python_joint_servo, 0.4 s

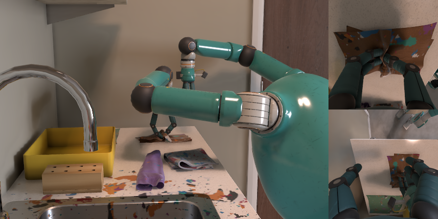R joints 132 48 -78 86 112 -97 -68, 506 -43 127, -1 1 -100, -73 69 1, 99, tips 0 -59 146, 12 57 147, -12 58 147. L joints 110 53 -66 96 -86 98 -66, 521 103 21, 1 1 -100, -69 -72 -1, 0, tips 0 8 143, 12 -9 144, -12 -9 145. Torso joints 393. Base. Camera -451 1310 412, 61 -77 -18, -78 -62 -1
right.servo_j([2.310, 0.836, -1.364, 1.495, 1.952, -1.696, -1.194])
right.gripper.move(0.099)
right.move_thumb(0.000, -0.059, 0.146)
right.move_index(0.012, 0.057, 0.147)
right.move_middle(-0.012, 0.058, 0.147)
left.servo_j([1.922, 0.929, -1.145, 1.676, -1.496, 1.706, -1.151])
left.gripper.move(0.000)
left.move_thumb(0.000, 0.008, 0.143)
left.move_index(0.012, -0.009, 0.144)
left.move_middle(-0.012, -0.009, 0.145)
torso.move(0.393)
base.move(0.000, 0.000, 0.000)

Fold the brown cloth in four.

right.move_thumb(0.000, -0.058, 0.146)
left.servo_j([1.959, 0.932, -1.125, 1.653, -1.457, 1.749, -1.165])
left.move_thumb(0.000, 0.003, 0.141)
left.move_index(0.012, -0.005, 0.143)
left.move_middle(-0.012, -0.006, 0.144)
